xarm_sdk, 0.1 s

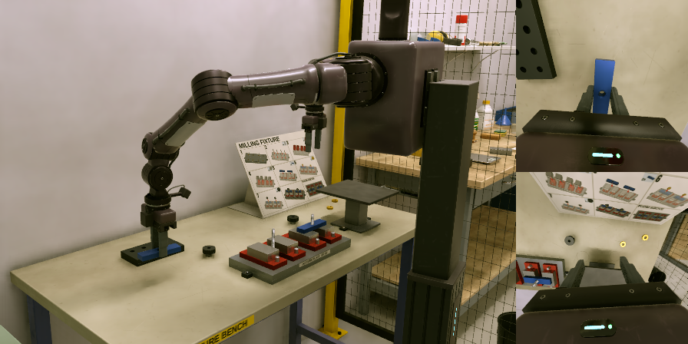R 458 -394 1108, 0 0 -100, 0 -100 0, 66. L 536 359 943, 0 0 -100, -94 33 0, 30. Base. Camera -383 1336 1500, 51 -82 -25, -85 -53 1
right.set_servo_cartesian([458.5, -394.5, 1108.3, -179.9, -0.2, 0.2])
right.set_gripper_position(507)
left.set_servo_cartesian([536.2, 358.5, 942.6, -179.8, 0.0, -109.2])
left.set_gripper_position(231)
base.move(0.0, 0.0, 0.0)

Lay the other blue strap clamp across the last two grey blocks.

right.set_servo_cartesian([458.5, -394.6, 1108.1, -179.9, -0.2, 0.2])
left.set_servo_cartesian([535.2, 357.6, 993.3, -180.0, -0.1, -109.2])
left.set_gripper_position(0)
base.move(-0.1, 0.1, 0.0)
